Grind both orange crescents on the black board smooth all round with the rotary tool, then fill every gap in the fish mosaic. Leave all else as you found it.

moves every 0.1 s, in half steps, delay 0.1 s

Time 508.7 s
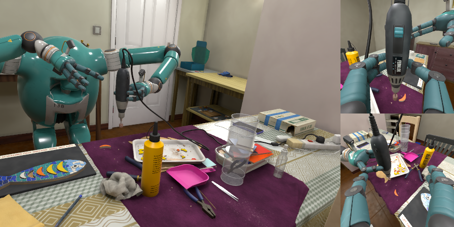C519 R437550455588547492491500400126t500425646i512573647m488573647e324549428 L460560468454500411411500546039t500528645i512471647m488472646e506529585

R487498492i500490499m500490499 L523434539500516500500
R484500491t500508499i500492499m500492499 L528422547500520500500
R484502489497496503500t500505499i500497499m500497499 L538426557501522496500
R484500489493494504500t500499500m500499500 L552440567503526489500
R489500491487490506500t500500501i500496501m500496501 L566460577504528482500
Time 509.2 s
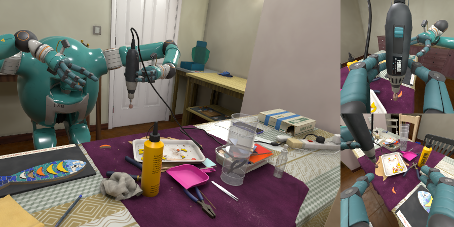C519 R433550453588548493493498400102t500440646i512559646m488559646e318548429 L469543480441502420420503559039t500528645i512471647m488472646e502524598

R494502494478486509500t500503500i500492500m500492500 L578480584504530475500
R501504496468480513500t500511500i500488500m500488500 L584494588505530471500
R506506498461476517500t500511500i500489500m500489500 L587500589504532469500
R509508503458472520500t500509500i500488495m500488495 L585504585504532467500
R510508505456468521500t500506499i500488490m500488490 L578510577503534465500
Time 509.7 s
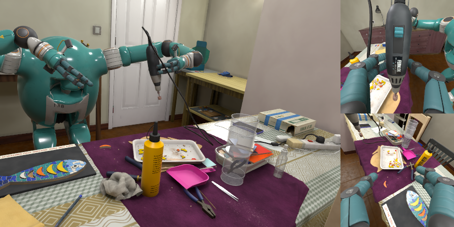C519 R433552452583556494512473405082t500448646i512547647m488547647e318544429 L490540503424522439442517579039t500528645i512471647m488472646e500525606

R510508505454466521500t500505500i500487485m500487485e531474498 L567520562504536463500e511482452
R510510505454464521500t500507495i500489488m500489488e531474498 L555532545505540458500
R511512503458462520500t500508491i500489493m500490493 L543540528504542456500
R511514503458460520500t500509489i500490498m500490498 L534554514506544456500
R510514505460460520500t500512488i500489500m500489500 L524562503506546454500
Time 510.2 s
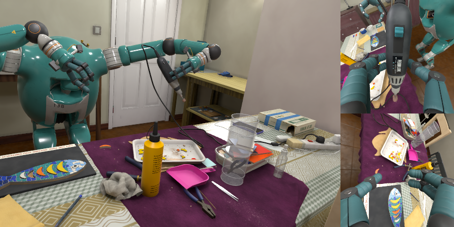C519 R435555453572569496549445432051t500460640i512528631m488528631e327539429 L507550517422554468481528594039t500528645i512471647m488472646e502521594

R510514505460458520500t500510492i500495500m500495500 L518568496505548452500
R510518505463458521500t500509495i500495500m500495500 L515570493505548452500
R512520504463456521500t500506499 L512572492507548451500
R512522504465456520500t500505500 L510572486507546451500
R512522504466454520500t500507500 L508570478506542454500
